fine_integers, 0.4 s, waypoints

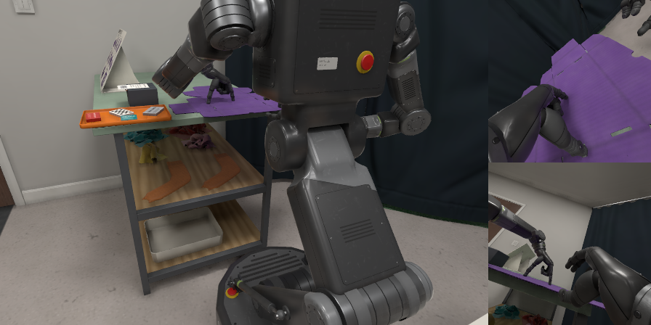R 343 -52 856, 88 40 -27, 31 -5 95, 44, tips 14 18 124, 24 76 125, 6 76 125, -10 41 66, -21 39 59. L 567 59 833, 1 -1 -100, -11 99 -1, 72, tips 15 14 122, 15 -102 125, 6 -43 74, -10 -40 66, -21 -39 60. Base. Camera -611 444 1148, 83 -35 -44, -38 -93 2
34267,-5167,85589,13120,16832,14326,4359,1443,1757,12431,2363,7586,12536,604,7647,12524,-976,4056,6558,-2093,3911,5927,56750,5900,83298,-1704,31276,-211,7179,1485,1392,12194,1485,-10234,12470,598,-4339,7444,-980,-4045,6578,-2149,-3917,5961,0,0,0

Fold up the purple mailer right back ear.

34457,-5000,85544,13118,16833,14337,4302,1454,1767,12433,2371,7587,12481,604,7582,12514,-983,4065,6520,-2110,3923,5842,56585,6183,82236,-1719,31360,23,5610,1405,797,12294,1645,-9190,12713,589,-4346,7387,-986,-4057,6535,-2110,-3920,5923,3,9,3
